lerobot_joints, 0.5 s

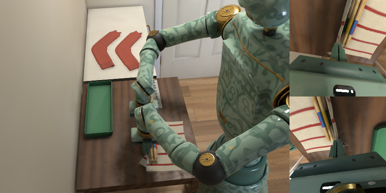R joints 73 25 -82 98 103 -110 26, 458 -86 72, 0 0 -100, 99 -17 0, 2. L joints 83 17 -95 88 103 -95 3, 479 39 66, 2 -2 -100, -99 15 -2, 2. Torso joints 313. Base. Camera 617 651 1006, -15 -68 -71, -97 23 -1
{"right_j1.pos": 73.1, "right_j2.pos": 25.4, "right_j3.pos": -81.9, "right_j4.pos": 97.8, "right_j5.pos": 102.9, "right_j6.pos": -109.6, "right_j7.pos": 25.8, "right_grip.pos": 1, "left_j1.pos": 82.6, "left_j2.pos": 17.0, "left_j3.pos": -94.7, "left_j4.pos": 88.1, "left_j5.pos": 103.4, "left_j6.pos": -94.9, "left_j7.pos": 2.7, "left_grip.pos": 2, "t1.pos": 313.2, "forward.pos": 0.0, "left.pos": 0.0, "turn_left.pos": 0.0}

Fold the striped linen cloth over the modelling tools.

{"right_j1.pos": 69.9, "right_j2.pos": 26.6, "right_j3.pos": -85.6, "right_j4.pos": 106.1, "right_j5.pos": 98.7, "right_j6.pos": -108.2, "right_j7.pos": 33.0, "right_grip.pos": 0, "left_j1.pos": 80.5, "left_j2.pos": 20.1, "left_j3.pos": -97.3, "left_j4.pos": 97.3, "left_j5.pos": 99.3, "left_j6.pos": -93.6, "left_j7.pos": 9.2, "left_grip.pos": 2, "t1.pos": 313.2, "forward.pos": 0.0, "left.pos": 0.0, "turn_left.pos": 0.0}
